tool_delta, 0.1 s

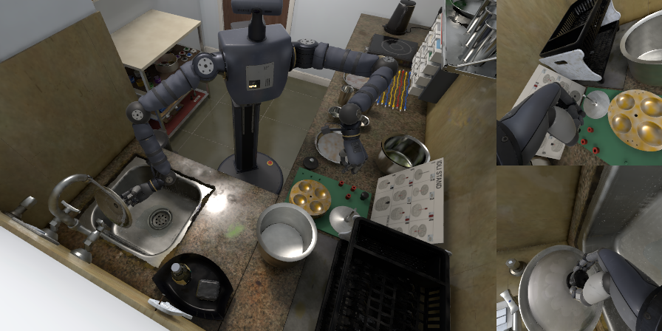R -538 954 493, -46 -35 -81, -76 63 15, 31, tips 14 27 124, 24 70 125, 6 74 125, -10 43 56, -22 42 51. L 382 784 546, 0 100 -1, -34 0 94, 0, tips 21 -44 80, 17 -47 124, 6 -44 75, -10 -40 66, -22 -39 60. Base. Camera 1028, 1 81 59, 100 -1 0

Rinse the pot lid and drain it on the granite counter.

R504502499501500498485t504528490i498484496m500487496r500500500l500500500 L500500500t500500500i500499501m500500499r500500500l500500500 B500500500
